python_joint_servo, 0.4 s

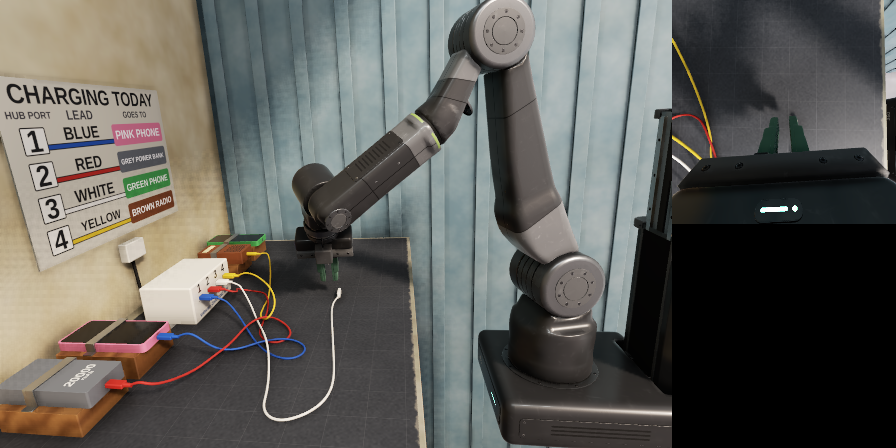R joints -14 25 100 -29 62 114, 491 -47 48, 5 -43 -90, -99 -10 0, 15. Torso joints 334. Base. Camera 329 733 371, 17 -95 -26, -99 -16 -7
arm.servo_j([-0.251, 0.434, 1.752, -0.505, 1.080, 1.987])
arm.gripper.move(0.015)
torso.move(0.334)
base.move(0.000, 0.000, 0.000)

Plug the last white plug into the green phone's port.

arm.servo_j([-0.259, 0.451, 1.756, -0.489, 1.071, 2.021])
